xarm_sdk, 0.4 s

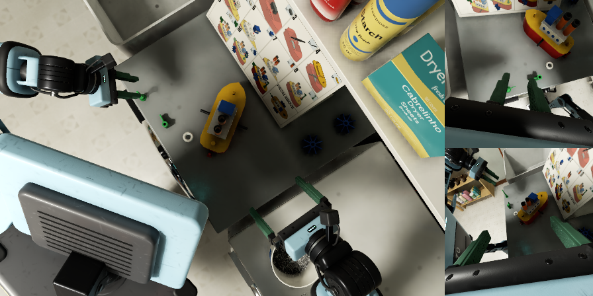R 458 -144 317, 5 80 -60, 97 -18 -17, 110. L 395 292 165, 48 -35 -81, -58 -82 1, 34. Base. Camera 405 -33 1069, 5 6 -100, 73 -69 0
right.set_servo_cartesian([457.8, -144.2, 317.4, -164.6, -51.7, 67.1])
right.set_gripper_position(850)
left.set_servo_cartesian([395.0, 292.4, 164.8, 178.9, -36.3, -34.7])
left.set_gripper_position(261)
base.move(0.0, 0.0, 0.0)

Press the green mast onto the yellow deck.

right.set_servo_cartesian([458.0, -144.2, 317.3, -164.6, -51.6, 67.1])
left.set_servo_cartesian([371.3, 336.0, 120.4, 178.8, -36.5, -50.9])
base.move(-0.1, 0.3, 0.0)
